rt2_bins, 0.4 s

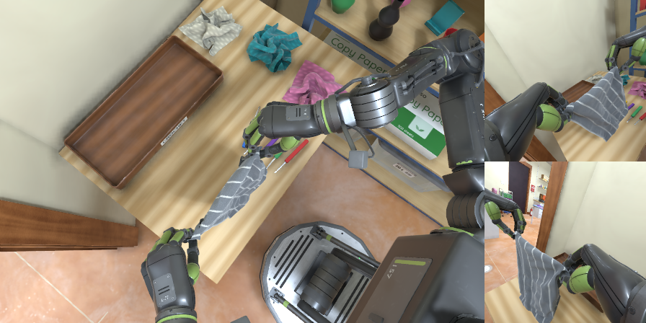R 449 -66 322, 16 47 -87, 87 35 35, 0, tips 16 43 122, 21 56 125, 4 54 124, -12 51 122, -28 53 109. L 451 140 321, 15 -46 -88, -87 35 -34, 0, tips 16 -44 122, 21 -57 125, 4 -54 124, -12 -52 122, -27 -54 109. Base. Camera 375 97 933, 14 -21 -97, -81 -59 1

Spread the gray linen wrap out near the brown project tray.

0 144 133 127 128 128 128 255 128 128 128 128 128 128 128 128 128 128 128 128 128 128 128 144 134 127 128 128 128 255 128 128 128 128 128 128 128 128 128 128 128 128 128 128 128 128 128 128
